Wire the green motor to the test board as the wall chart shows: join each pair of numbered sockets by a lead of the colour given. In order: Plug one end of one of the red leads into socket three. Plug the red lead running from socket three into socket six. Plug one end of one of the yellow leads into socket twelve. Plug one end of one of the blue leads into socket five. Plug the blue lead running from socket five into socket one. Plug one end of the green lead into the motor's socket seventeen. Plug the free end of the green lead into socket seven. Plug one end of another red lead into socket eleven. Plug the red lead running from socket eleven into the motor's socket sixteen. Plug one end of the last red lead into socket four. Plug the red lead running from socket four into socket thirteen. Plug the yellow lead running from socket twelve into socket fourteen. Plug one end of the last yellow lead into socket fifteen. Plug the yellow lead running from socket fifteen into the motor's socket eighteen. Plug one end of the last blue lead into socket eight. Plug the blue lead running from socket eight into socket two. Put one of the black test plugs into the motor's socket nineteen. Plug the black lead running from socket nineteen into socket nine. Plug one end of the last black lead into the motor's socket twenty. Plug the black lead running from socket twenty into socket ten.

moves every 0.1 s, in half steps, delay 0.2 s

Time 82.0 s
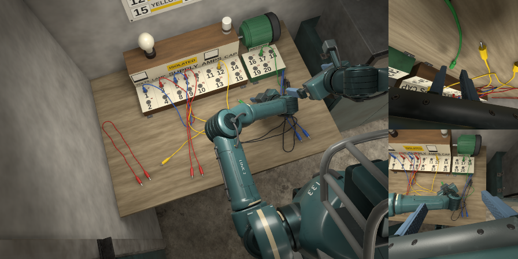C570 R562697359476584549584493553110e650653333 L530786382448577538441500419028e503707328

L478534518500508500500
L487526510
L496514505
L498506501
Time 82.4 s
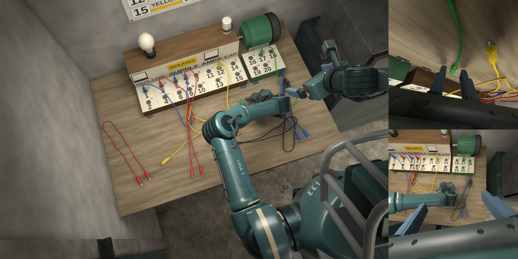C570 R561697359476584549584493553110e650653333 L525793385450577541436499423028e500710327

hold
hold
L498506501500500500472
hold
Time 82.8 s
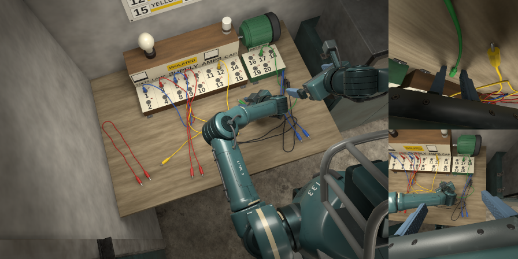C570 R562697359476584549584493553110e650653333 L525794386450577541436500423028e500711327

hold
hold
hold
hold
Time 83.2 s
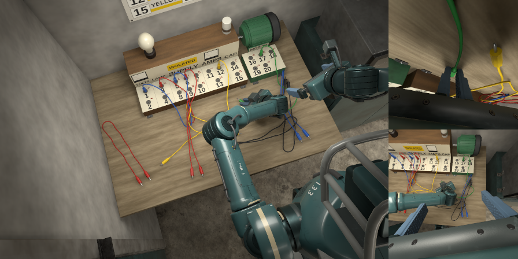C570 R562697359476584549584493553110e650653333 L525794386451576542436500423011e501711328

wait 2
L502488496
R498500501500500500460 L507466496500498500500
R500500500500500500460 L512430497509490492500
R502500499500500500460 L512410497519480485500
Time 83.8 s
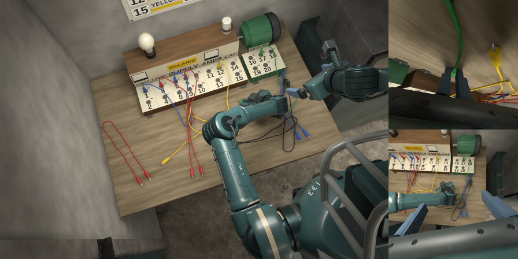C570 R562698359476584549584493553110e650653333 L525793386450577541436500423011e500711327

R500500500500500500460 L505412501531464473500
R500500500500500500460 L494432506542450464500
R498500501500500500460 L479448508548442456500
R500500500500500500460 L465458504549442453500
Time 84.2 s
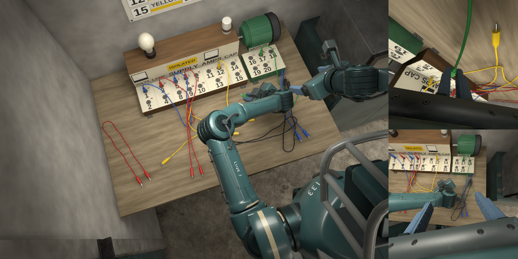C570 R562697359476584549584493553081e650653333 L527777385453576544448517416011e496702325

R499500498500500500460 L456464500545442451500
R500500500500500500460 L450470497544442449500
R500500500500500500460 L445476497544444449500
R500500500500500500464 L443478501542446448500
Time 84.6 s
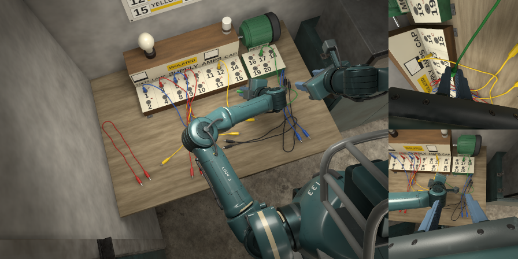C570 R561697359476584549584493553045e650653333 L521767386458574552497556417011e484701319

L441478509540446445500
L439478515539446443500
L440482523539446443500
L441484530538448441500e463528459
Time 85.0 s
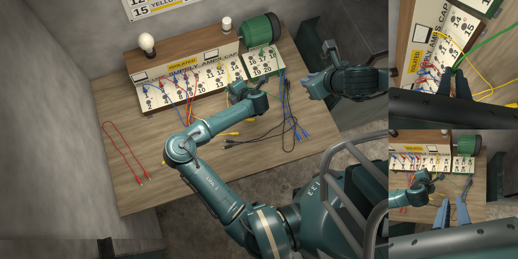C570 R561697359476584549584494553009e650653333 L509762386465572560550568447011e470706309

L441488534535448440500e471526466
L443488538534450439500
L444492544533450437500
L442498552529454439500
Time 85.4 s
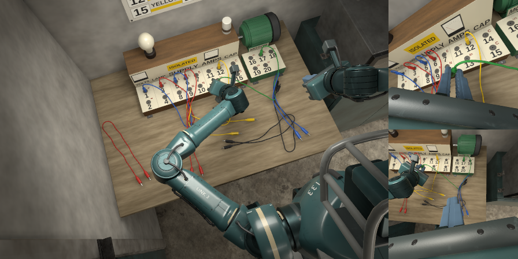C570 R561697359476584549584494553000e650653333 L496758392471569567588546491011e462712300

L437514571521466456500
L436532585513482474500
L452556572506492490500e527528531
L471572545e525526527
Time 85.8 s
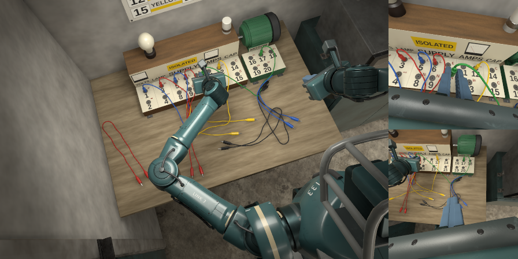C570 R561697359476584549584493553000e650653333 L483759403476565572596506527011e460719298

L487560521
L497540506
R500500500 L501522502
L502512499
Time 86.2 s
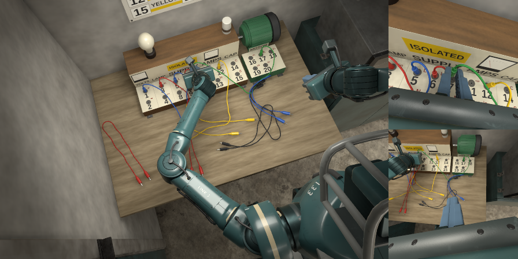C570 R561697359476584549584493553000e650653333 L476770414477565573595500530011e465725303

hold
hold
hold
L504504500
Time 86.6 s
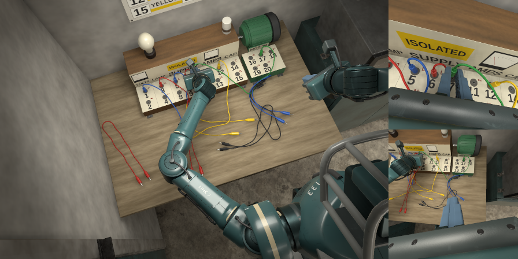C570 R561697359476584549584493553000e650653333 L476774414477565573595501530011e466726304

L510508501
L510512501
L504516500
L502518499
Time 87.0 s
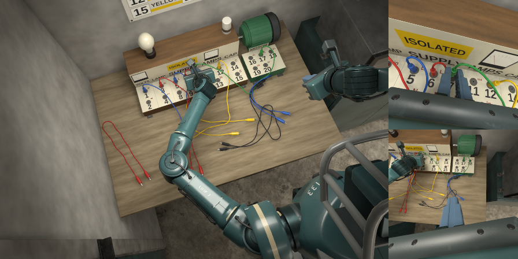C570 R561697359476584549584493553000e650653333 L476775414477565573595501530011e466727304

L500520500
hold
L500512500499500498500
hold
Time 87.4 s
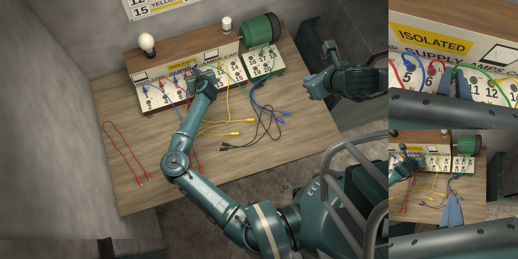C570 R562697359476584549584493553000e650653333 L477777414477564573595501530011e467728304

hold
L499516498497500499500
L498526497495500499500
L497536495492498498500
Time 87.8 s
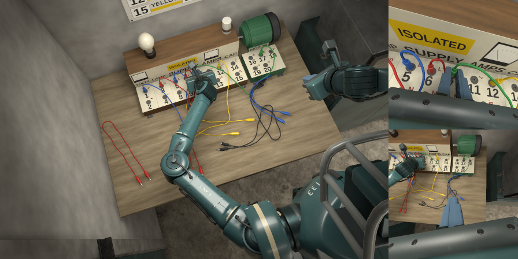C570 R562697359476584549584493553000e650653333 L477778414477564573595500530011e467729304

L497542495
L497540495497498502500
L496536493498500501500
L495536496489500497500
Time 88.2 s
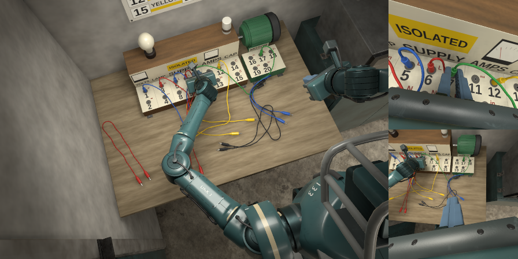C570 R562697358476584549584493553000e650653333 L477780414477565573595500530011e467730304

L495534496478500494500
L495534496482498497500
L495532496496498500500
L498518497503500501500
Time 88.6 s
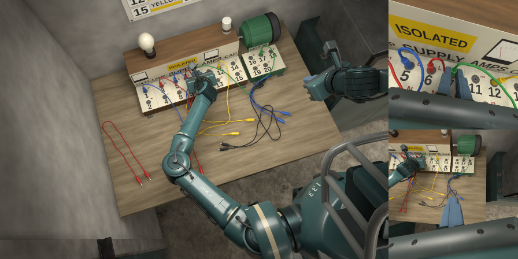C570 R562697358476584549584493553000e650653333 L477780414478566572595500530011e468729305

L499504498503500501500
L500500500500500500500
Le500490504
hold
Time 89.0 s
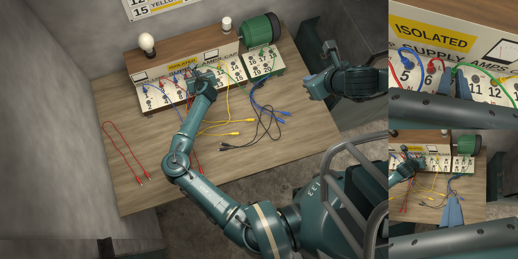C570 R562698359476584549584493553000e650653333 L477780414477564573595500530011e467730304

hold
hold
L500502500500500500510
L500502500500500500513
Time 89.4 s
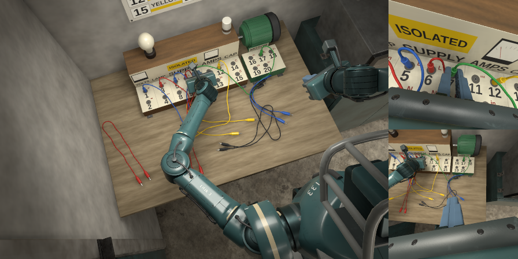C570 R561697359476584549584493553000e650654332 L477780414477564573595501530011e467729304

hold
hold
hold
L501498497
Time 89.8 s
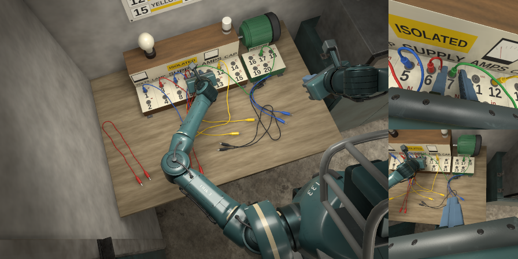C570 R561697359476584549584493553000e650654332 L477780414477564573595501530024e467729305

L505490488
L508476474
L514450453497500499500
L516426435495500499504
L510412425488500495500
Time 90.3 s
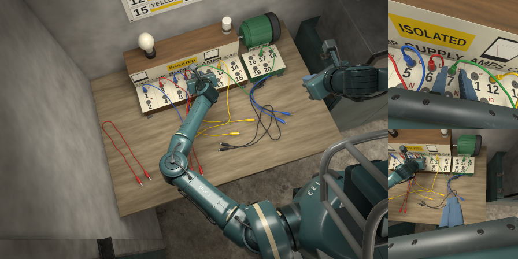C570 R561697359476584549584493553000e650654333 L478779412477564573595501530024e465728303

L497414416483500494500
L473438405481500490500
L451470396479498487500
L433498393467494480500e463478415
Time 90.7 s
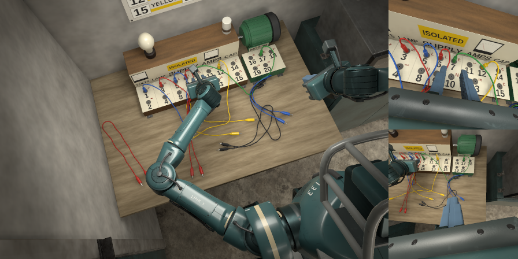C570 R562697359476584549584494553000e650654333 L480761396478570568595500530028e457719293

L427512394459492473500e472482428
Re500500500 L423520395453490472500e481488439
L423520395451490471500e489494453
L423518395449490472500e492498463
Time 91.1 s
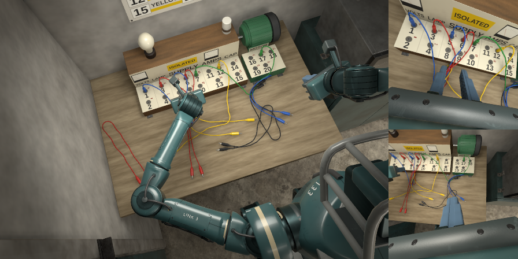C570 R561697359476584549584494554000e650653333 L470758377485583554594495533028e450714276

L423518395450488474500e497496474
L420520394449486476500
L419520397448486477500
L421522396446488478500
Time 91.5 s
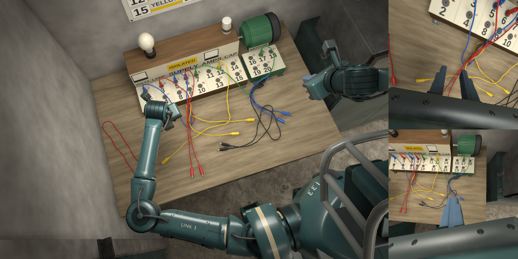C570 R561697359476584549584494553000e650653333 L454762355501597523590489543028e448714267

L422526397448488482500
L426544404454490485500
L434564414463492489500
L455576438478496494500
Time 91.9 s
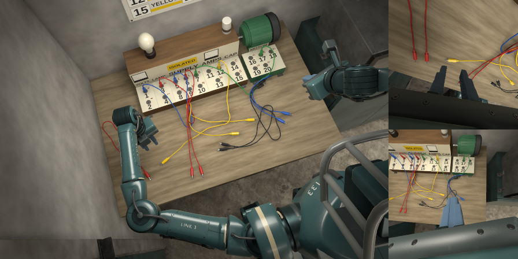C570 R561697359476584549584493553000e650653333 L436767330518597483583494556028e448714268

L473578462
L488562484
L494540494
L498518501
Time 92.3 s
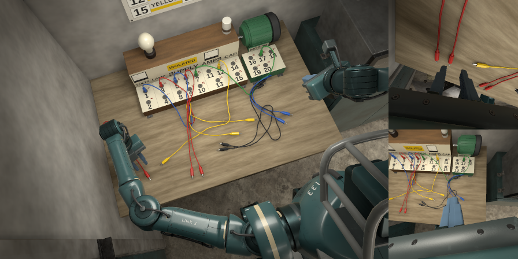C570 R561697359476584549584493553000e650653333 L426782317525591467580499560028e448719270

L500506500
hold
hold
L503512494
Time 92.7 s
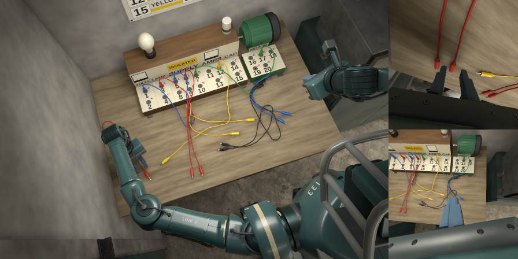C570 R561697359476584549584493553000e650653333 L425787316525591467580500560028e449721270

L509526488
L510534485
L507532489500502500500
L505522493
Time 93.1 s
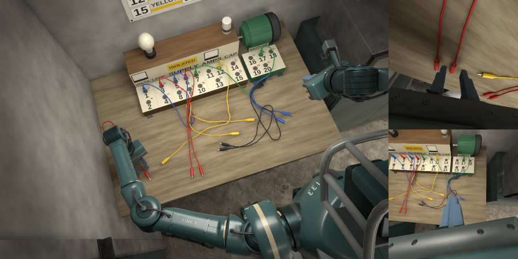C570 R561697359476584549584493553000e650653333 L426790315524591467580500560028e448722269

L502514496
hold
L500502500
L500502500500500500472
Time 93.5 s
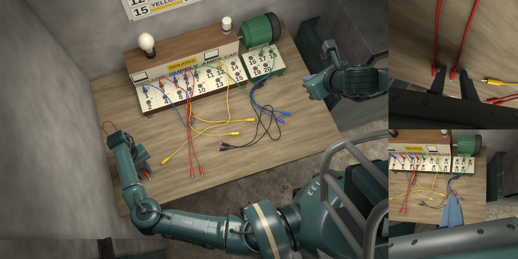C570 R561697359476584549584493553000e650653333 L427795313524591467581500559028e448723268

hold
hold
hold
hold
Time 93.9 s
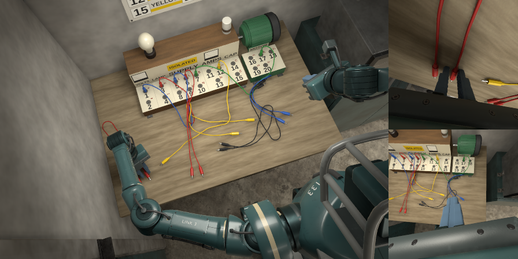C570 R561697359476584549584493553000e650653333 L427795313524591467581500559013e448723268

hold
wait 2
L500484504
L503464510
L523434519
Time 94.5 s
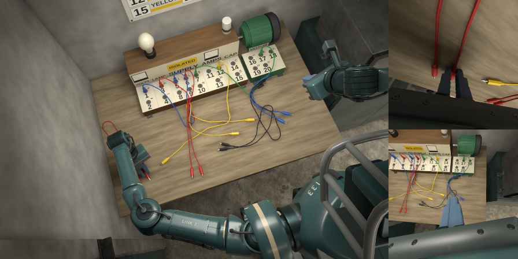C570 R562697359476584549584493553000e650653333 L427795313524591467581500559011e448723268

L548416527
L576414539e497466499
L596426551e503474512
L602442573506502499500e507484535
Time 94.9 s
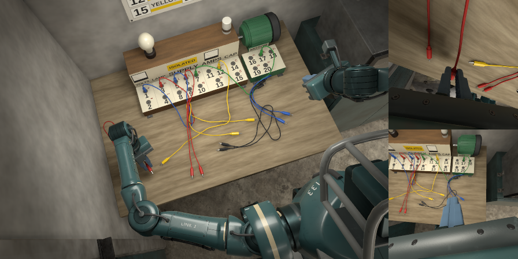C570 R561697359476584549584493553000e650653333 L432783317524592467581500559011e448720266

L594458594519506496500
L583470607538512494500
L572474608555516496500
L566474605568520498500
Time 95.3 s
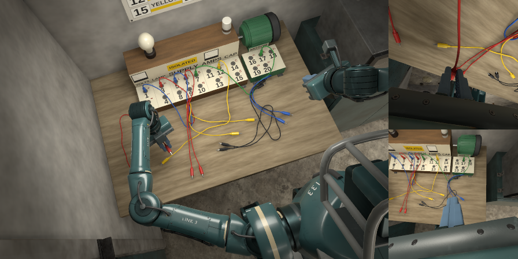C570 R561697359476584549584493553000e650653333 L454769334524594475583494556011e449715272

L565474604573522502500
L564476602575522505500
L564474599576522511500
L562476598576520516500
